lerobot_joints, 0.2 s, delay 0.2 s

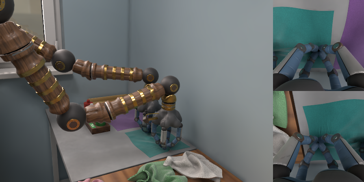R joints -2 24 23 87 -10 -110 -54, 678 -400 796, 0 0 -100, 85 52 0, 8, tips 0 -15 174, 12 -2 174, -2 12 174, -11 1 173. L joints -31 54 -20 35 16 -87 -16, 721 -235 797, 0 1 -100, -52 85 0, 8, tips 0 15 177, 14 0 177, 0 -13 176, -13 0 177. Torso joints 394. Base. Camera -47 -1023 1341, 63 72 -30, 76 -65 3
{"right_j1.pos": -1.9, "right_j2.pos": 24.4, "right_j3.pos": 23.0, "right_j4.pos": 87.5, "right_j5.pos": -9.9, "right_j6.pos": -109.6, "right_j7.pos": -54.0, "right_grip.pos": 4, "right_thumb_x.pos": 0.0, "right_thumb_y.pos": -15.3, "right_thumb_z.pos": 174.4, "right_index_x.pos": 12.4, "right_index_y.pos": -1.6, "right_index_z.pos": 174.2, "right_middle_x.pos": -1.6, "right_middle_y.pos": 12.1, "right_middle_z.pos": 173.9, "right_ring_x.pos": -11.3, "right_ring_y.pos": 0.7, "right_ring_z.pos": 173.3, "left_j1.pos": -30.6, "left_j2.pos": 53.9, "left_j3.pos": -20.4, "left_j4.pos": 35.5, "left_j5.pos": 15.8, "left_j6.pos": -87.5, "left_j7.pos": -16.2, "left_grip.pos": 4, "left_thumb_x.pos": 0.0, "left_thumb_y.pos": 15.1, "left_thumb_z.pos": 176.7, "left_index_x.pos": 13.7, "left_index_y.pos": 0.3, "left_index_z.pos": 176.8, "left_middle_x.pos": -0.1, "left_middle_y.pos": -12.5, "left_middle_z.pos": 176.5, "left_ring_x.pos": -13.3, "left_ring_y.pos": 0.2, "left_ring_z.pos": 176.8, "t1.pos": 393.8, "forward.pos": 0.0, "left.pos": 0.0, "turn_left.pos": 0.0}

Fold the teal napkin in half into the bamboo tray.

{"right_j1.pos": -1.8, "right_j2.pos": 24.5, "right_j3.pos": 23.0, "right_j4.pos": 87.4, "right_j5.pos": -10.0, "right_j6.pos": -109.6, "right_j7.pos": -54.0, "right_grip.pos": 0, "right_thumb_x.pos": 0.0, "right_thumb_y.pos": -13.9, "right_thumb_z.pos": 173.7, "right_index_x.pos": 8.2, "right_index_y.pos": 0.3, "right_index_z.pos": 171.0, "right_middle_x.pos": 0.2, "right_middle_y.pos": 8.2, "right_middle_z.pos": 171.0, "right_ring_x.pos": -8.3, "right_ring_y.pos": 0.1, "right_ring_z.pos": 170.9, "left_j1.pos": -30.7, "left_j2.pos": 53.9, "left_j3.pos": -20.4, "left_j4.pos": 35.1, "left_j5.pos": 15.8, "left_j6.pos": -87.2, "left_j7.pos": -16.3, "left_grip.pos": 0, "left_thumb_x.pos": 0.0, "left_thumb_y.pos": 7.8, "left_thumb_z.pos": 173.5, "left_index_x.pos": 1.9, "left_index_y.pos": -0.1, "left_index_z.pos": 170.8, "left_middle_x.pos": 0.0, "left_middle_y.pos": -1.6, "left_middle_z.pos": 171.1, "left_ring_x.pos": -1.6, "left_ring_y.pos": 0.0, "left_ring_z.pos": 171.3, "t1.pos": 393.5, "forward.pos": 0.2, "left.pos": -0.1, "turn_left.pos": 0.0}
